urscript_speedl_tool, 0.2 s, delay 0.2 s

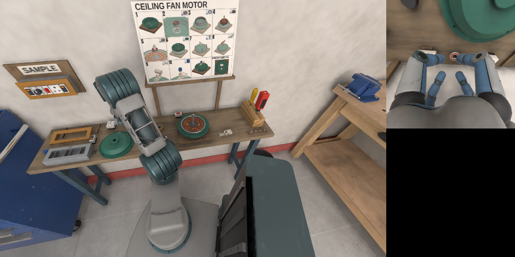R -399 633 659, -9 95 31, -86 -23 46, 42, tips 0 -31 158, 31 0 158, 0 31 157, -31 0 157. Base. Head -78 48. Camera 707, 0 74 67, 100 0 0

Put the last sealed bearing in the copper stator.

speedl(in_tool([0.004, 0.015, 0.008, 0.00, 0.00, 0.00]), a=5)
rq_move(187)
set_thumb([0.000, 0.000, 0.000])
set_index([0.000, 0.000, 0.000])
set_middle([0.000, 0.000, 0.000])
set_ring([0.000, 0.000, 0.000])
set_base([0.000, 0.000, 0.00])
set_head([0.00, 0.00])
